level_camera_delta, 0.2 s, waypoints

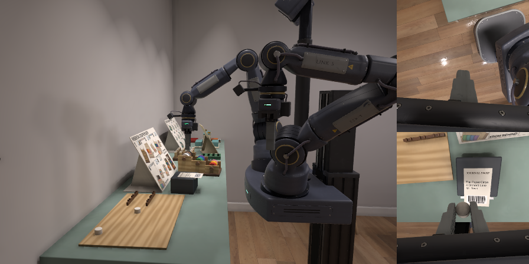R -50 226 1211, -2 99 -12, 9 12 99, 23. L 188 123 677, 0 100 0, 42 0 91, 0. Base. Camera 444, 0 13 99, 100 0 0

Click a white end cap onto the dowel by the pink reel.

R508504524500510495477 L496509528499506501501 B500500500
